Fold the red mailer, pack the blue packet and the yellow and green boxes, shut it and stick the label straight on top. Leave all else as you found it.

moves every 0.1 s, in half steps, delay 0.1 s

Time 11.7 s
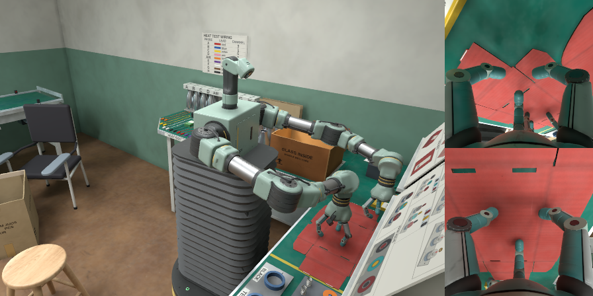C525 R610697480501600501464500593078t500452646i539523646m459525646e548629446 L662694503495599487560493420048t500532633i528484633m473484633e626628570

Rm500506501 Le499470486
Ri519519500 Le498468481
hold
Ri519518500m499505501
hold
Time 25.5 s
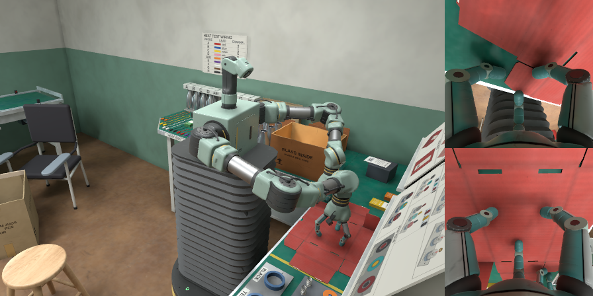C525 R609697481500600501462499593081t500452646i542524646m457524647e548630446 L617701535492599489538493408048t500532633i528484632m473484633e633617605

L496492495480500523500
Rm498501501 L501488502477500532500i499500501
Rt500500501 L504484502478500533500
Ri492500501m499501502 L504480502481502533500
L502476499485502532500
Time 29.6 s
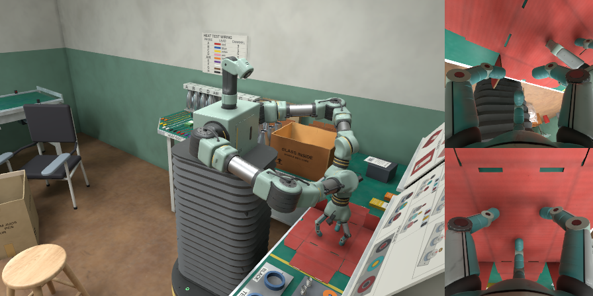C525 R609698481500600500462500593075t500455646i541523645m463522645e548630446 L618680515482597483538491408048t500532633i528484633m473484633e632606593

Ri499500501 L614522565505500491500
Ri499500502m497502502 L610532574507498489500
Rt500498501m496502502 L607536576507498489500
L604540576507500489500
L593544569505500491500
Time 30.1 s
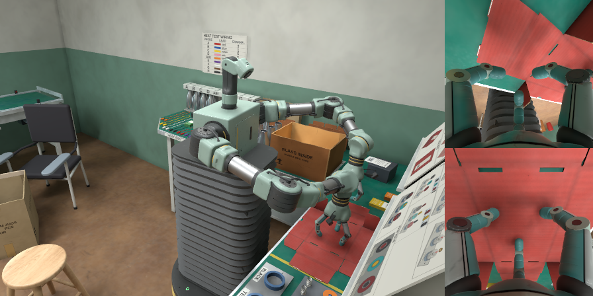C525 R609698481500600500462500593075t500454646i541523645m463522645e548630446 L638685528487598487539492408048t500532633i528484633m473484633e632607601

L570558552504500492500
L542562533
L520548515
hold
hold
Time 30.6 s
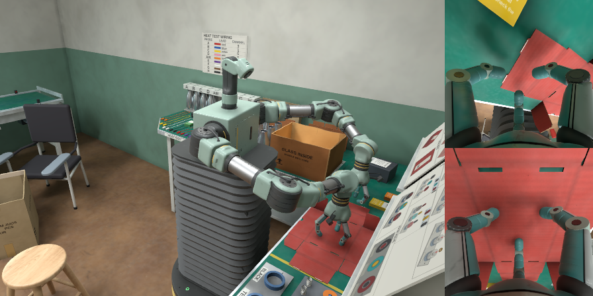C525 R609698481500600500462500593075t500454646i541523645m463521645e548630446 L649695536491599488538493408048t500532633i528484633m473484633e633612606

hold
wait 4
L499500496
hold
hold
L499498498
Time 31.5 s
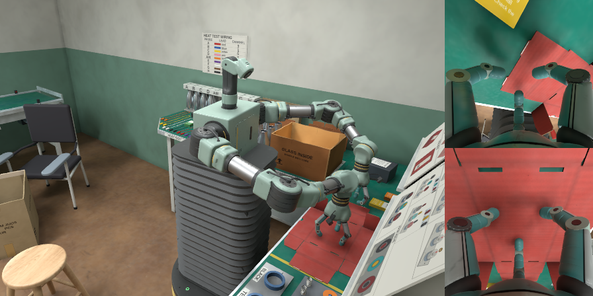C525 R609698481500600500462500593075t500454646i541523645m463521645e548630446 L650696536492599488538493408048t500532633i528484633m473484633e633613605

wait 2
L499506498
L499514498
L498522497
L498524497
L495522494
L493518491
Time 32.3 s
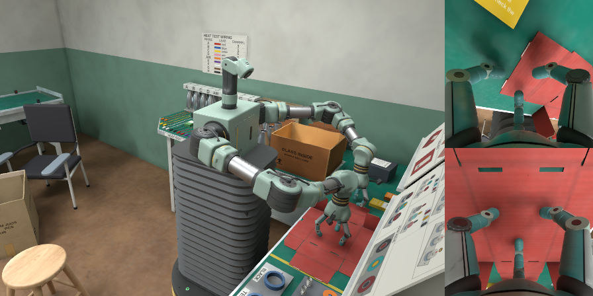C525 R609698481500600500462500593075t500454646i541523645m463521645e548630446 L649698536491599489538493408048t500532633i528484633m473484633e633615605

L490512487
L488506484
L486502483
L486502483498500501500
L490498487489500509500
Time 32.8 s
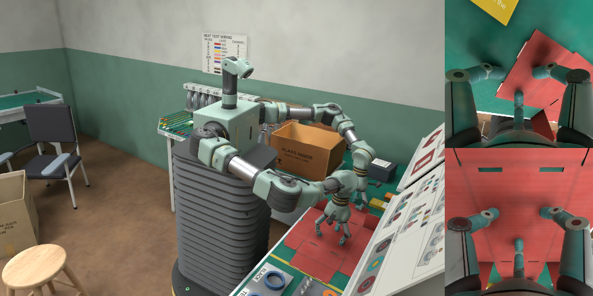C525 R609698481500600500462500593075t500454646i541523645m463521645e548630446 L648701534492599489538492408048t500532633i528484632m473484633e633616602

L495494494480500516500
L498488501472500522500i499501501
L500486503469500525500
L501482502470500524500
L500478500472500522500
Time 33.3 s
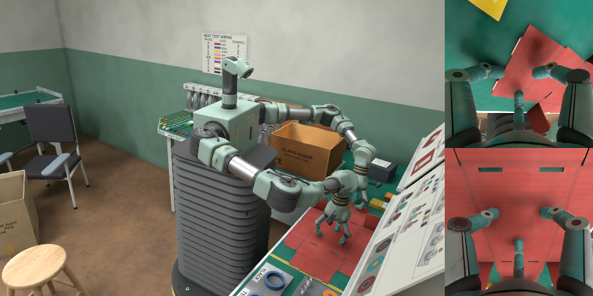C525 R609698481500600500462500593075t500454646i541523645m463521645e548630446 L647699533483596477539485409049t500532633i529484633m473484633e632620608

L498470497477500519500i497501499
L496464495480500516500
L494460492486500511500i495502498e499494511
L490458487489500509500e501486502
L486460483i493503498e502484499
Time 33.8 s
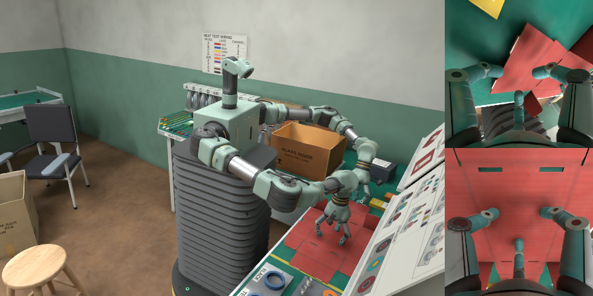C525 R609698481500600500462500593075t500454646i541523645m463521645e548630446 L647693533471588462542476412050t500532633i531482634m473484633e631621614

L481460477i492504498
L475462469i492504498
L468460459i491504498
L463466453i491504498
L462474456
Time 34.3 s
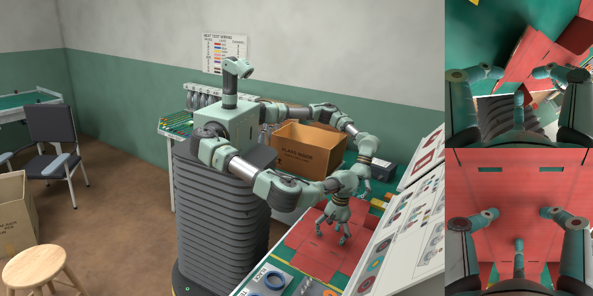C525 R609698481500600500462500593075t500454646i541523645m463521645e548630446 L644686529470587460542475413048t500532633i528483631m473484633e632618614

L486476486i497502501
L515480522
L540506553i501500502
L551542564i503498502
L545578556i505498501
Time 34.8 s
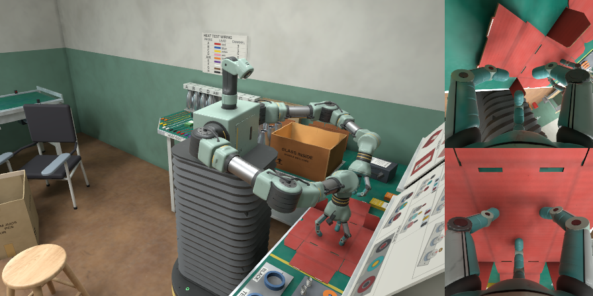C525 R609698481500600500462500593075t500454646i541523645m463521645e548630446 L643681528470587460542475413044t500532633i523487631m473484633e632616614

L529594536i504498501
L506578508
L485550481
L470516462
L463492453
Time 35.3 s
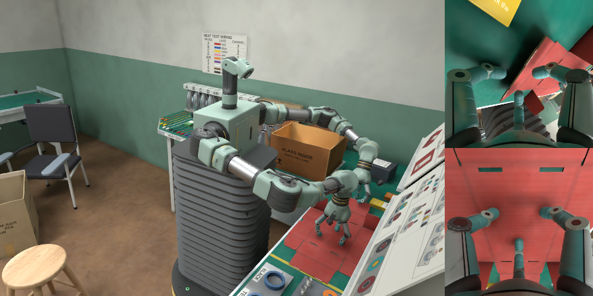C525 R609698481500600500462500593075t500454646i541523645m463521645e548630446 L648697534469586460542475413047t500532633i527485633m473484633e631625614

L459474448
L459460446
L458446444502500499500
L456436445503500498500
L456432445508500494500
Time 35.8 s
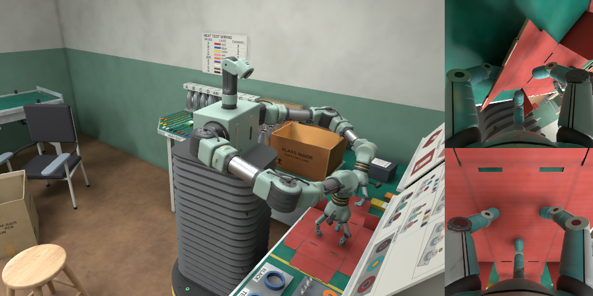C525 R609698481500600500462500593075t500454646i541523645m463521645e548630446 L641692525470587460542475413048t500532633i528484633m473484633e632622611

Re497518502 L455434444511500491500i499500499e503442446
L453442441514500489500i498501499
L450450437514502489500
L450464437516502488500i496502499
L450476437515500490500
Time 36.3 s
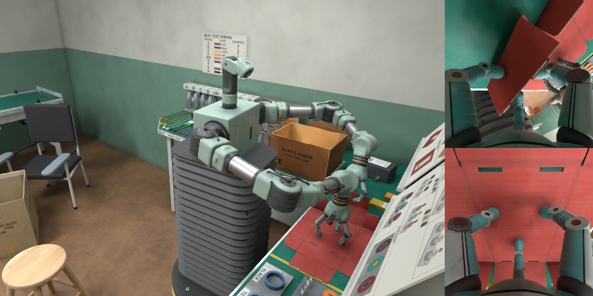C525 R609698481500600500462500593075t500454646i541523645m463521645e548630446 L633680514475591466541478411049t500532633i530483632m473484633e633612601

L453486441515500490500
L456488445512500493500
L473464466509500493500i498500501
L489438486508500494500i499500501
L499420498513500490500
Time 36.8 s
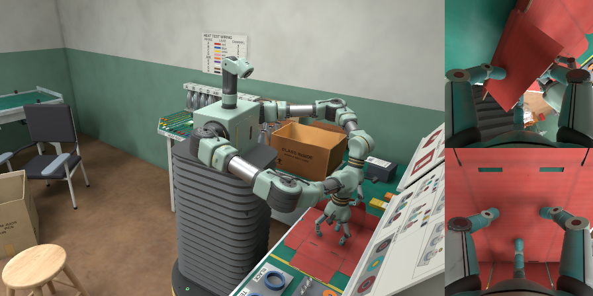C525 R609698481500600500462500593075t500454646i541523645m463521645e548630446 L624675504481595475539484409047t500532633i527484632m473484633e631605587

L499422498516500488500
L498444497514500489500
L498468497
Li501500500
hold
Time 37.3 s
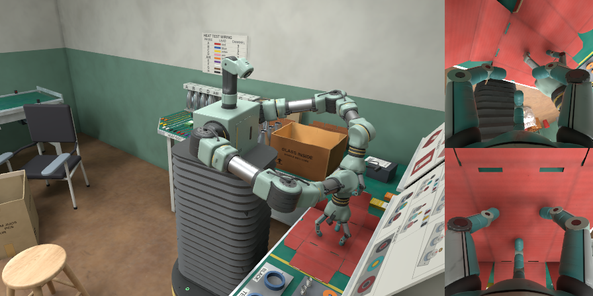C525 R609698481500600500462500593075t500454646i541523645m463521645e548630446 L624663503487598483538489408047t500532633i526484633m473484633e628594583

hold
hold
R481490482500502500500t500505499i492497499m503498499 L494504489506474498500t500501502i504498505m496498505
R469458461500508500500t500512498i484491497m512493497 L488510482512448498500t500506509i508495512m492495512
R467444429504530499500t500521495i475486493m523487493 L480516472516426498500t500514513i510494511m490494511
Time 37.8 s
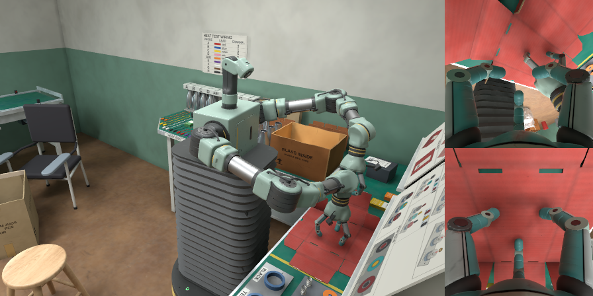C525 R608697480500600500462500593071t500457646i537522645m463521645e548630446 L624663503489598484544490411052t500533634i530483636m470483636e628594582

R474440410507554497500t500522493i473484489m527485489 L476514470517418496500i510494508m491495508
R482462397510574497500t500515493i482489490m518490490 L473514470517416496500m494497504
R489482393512582498500t500488498i511507495m488507495 L478516472517414496500t500504502
R494496393512586498500t500486497i516510497m484509497 L479520471517414496500t500501500
R498500407510576500500i515509499 L483520475514426499500t500501500
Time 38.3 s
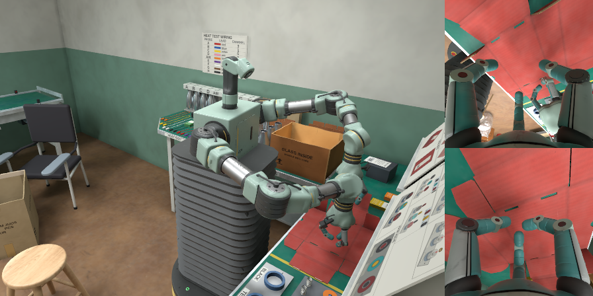C525 R605690462502600505501495600031t500472639i518510634m482511634e538627436 L620666497497600492584498446079t500547647i541476646m458476647e625592572

R498500440t500499495m494503499 L489512483509452498500
L495504494504476499500t500501500
R498498494500508500500
R498496501t500501499
Rt500501499
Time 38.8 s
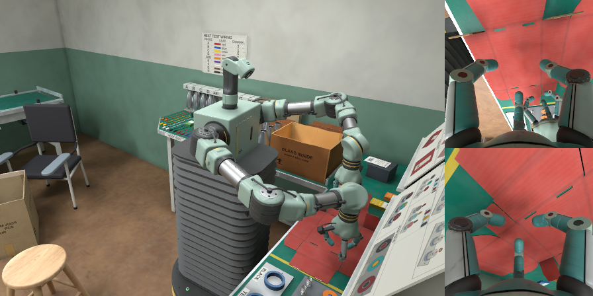C525 R604690452504600508529491595048t500467634i528516633m473516633e533629433 L619669494499600497596500471079t500548647i541476646m458476647e622593565

L498498501
R499498498500502500500 L498498501500498500500
R499498493502506499500 L496500498500494500500
R499498480504518499500 L495512497503486500500
R500500452506542498500 L492540493504476499500
R502508429507558499500 L491572492506472498500
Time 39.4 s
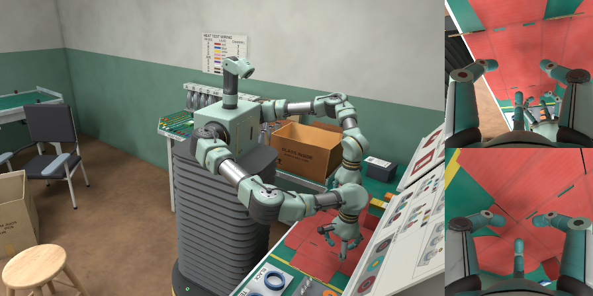C525 R605690451505600509532490594048t500468633i528516633m472516633e532629433 L619669494499600497596500473079t500548647i541476646m458476647e622593564

R512526422507556499500 L492596493504478499500
R519536434504542499500 L495608497
R516530459503524500500 L498612501
L498606504
L498584504
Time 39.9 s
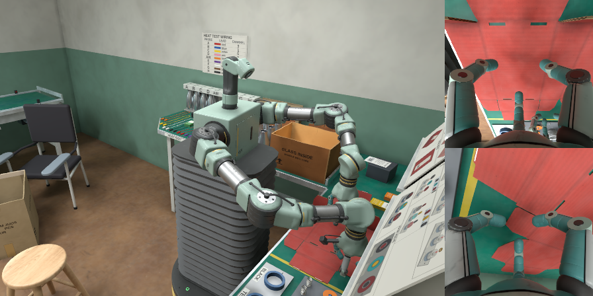C525 R607695438508599511559486579048t500468633i528516633m472516633e532632433 L618687492500600500599500486079t500548647i541476646m458476647e622605559

R498498501 L498560504
R498498501499500498500 L497542502
L498530501
L499530506
L499530506
